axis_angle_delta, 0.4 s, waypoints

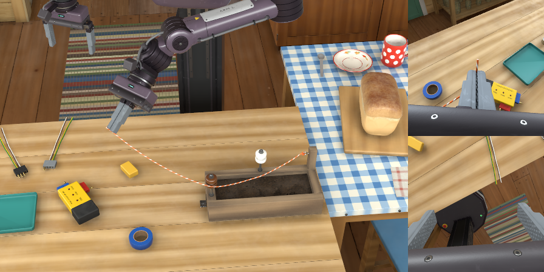R 396 -291 317, 0 0 -100, -23 -97 0, 110. L 659 -125 264, 72 -42 -55, -51 -86 0, 1. Camera 1865 247 1346, -74 -9 -67, -11 99 -2

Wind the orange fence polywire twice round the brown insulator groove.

right position: 0.0 0.0 0.1; rotation: -0.32 0.06 0.95 0.9
left position: -7.3 2.2 -1.0; rotation: 0.52 0.83 -0.22 9.3; gripper: 0.0
